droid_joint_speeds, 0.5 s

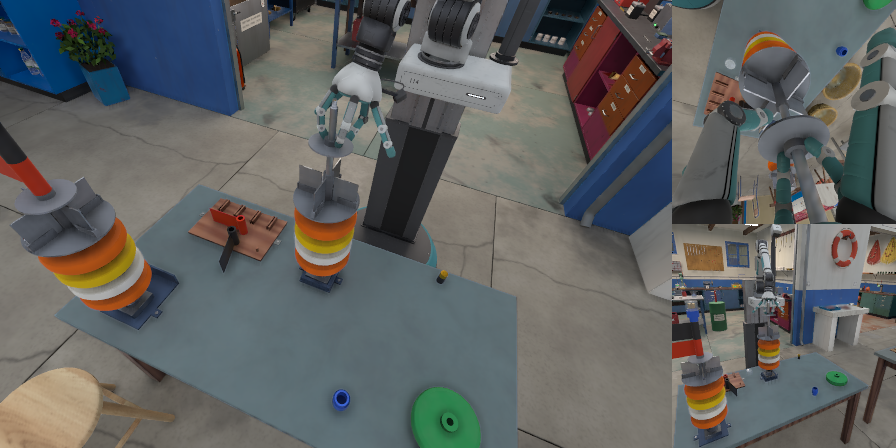R joints 14 11 121 -7 27 14, 560 -136 529, 33 -14 -93, 87 -35 36, 53, tips 0 -34 146, 113 -36 129, 21 28 147, -20 27 147, -111 -36 131. Torso joints 842. Base. Camera 1145 51 913, -65 -19 -74, -37 93 8

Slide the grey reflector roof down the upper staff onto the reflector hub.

[0.00, 0.27, 0.06, -0.13, -0.33, 0.14, 0.76, 0.000, 0.000, 0.000, 0.000, 0.000, 0.000, 0.000, 0.000, 0.000, 0.002, 0.000, -0.002, 0.000, 0.000, 0.000, 0.000, 0.000, 0.000, 0.000]
